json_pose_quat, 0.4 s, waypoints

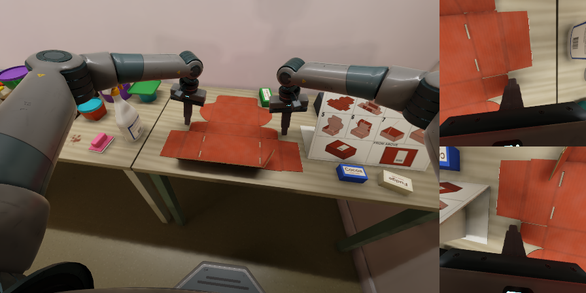R 698 -202 814, -1 -18 -98, 4 98 -18, 0. L 715 217 814, 1 17 -99, 4 98 17, 0. Base. Camera 134 9 1350, 64 7 -76, 11 -99 0
{"right": {"position": [0.698, -0.202, 0.814], "rotation": [0.002, -0.021, -0.996, 0.088], "gripper": 0.000}, "left": {"position": [0.715, 0.217, 0.814], "rotation": [0.002, 0.020, 0.996, 0.085], "gripper": 0.000}, "base": [0.000, 0.000, 0.000]}

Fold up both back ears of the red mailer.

{"right": {"position": [0.705, -0.195, 0.793], "rotation": [0.002, -0.017, -0.996, 0.088]}, "left": {"position": [0.718, 0.223, 0.793], "rotation": [0.000, 0.016, 0.996, 0.089]}}
